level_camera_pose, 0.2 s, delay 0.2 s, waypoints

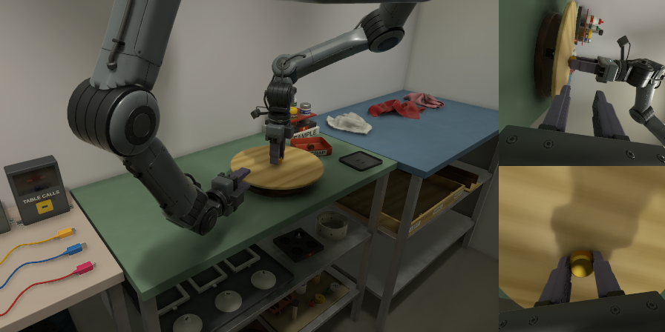R 92 493 1027, 0 100 0, 43 1 90, 33. L -12 467 838, 48 2 88, 1 -100 1, 34. Base. Camera 569, 0 45 89, 100 -1 0
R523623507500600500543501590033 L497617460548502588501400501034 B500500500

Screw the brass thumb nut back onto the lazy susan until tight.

R523624507499600500597501524000 L497617459548501588501400501034
